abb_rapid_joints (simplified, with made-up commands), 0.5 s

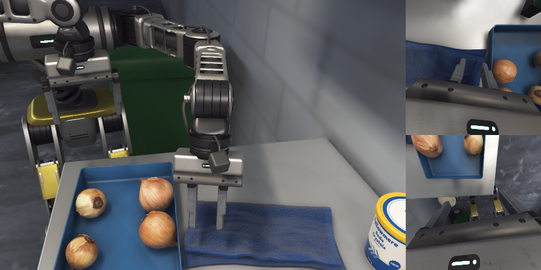R joints 121 5 -101 84 -59 87 -105, 401 44 1050, 0 0 -100, 0 -100 0, 110. L joints 93 23 -89 44 -89 74 -5, 671 202 954, 31 -14 -94, -45 -89 -2, 35. Torso joints 363. Camera 1035 47 1390, -78 31 -55, 36 93 2
T_ROB_R: MoveAbsJ [120.6,5.1,-100.8,83.6,-58.8,86.6,-105.3], v10, fine, tool0;
T_ROB_R: g_MoveTo 110.0;
T_ROB_L: MoveAbsJ [93.1,22.5,-89.3,44.1,-88.6,73.7,-5.1], v10, fine, tool0;
T_ROB_L: g_MoveTo 35.0;
Set_torso [363.4];

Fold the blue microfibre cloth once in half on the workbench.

T_ROB_L: MoveAbsJ [94.1,25.7,-91.4,47.5,-92.3,72.9,4.4], v80, fine, tool0;
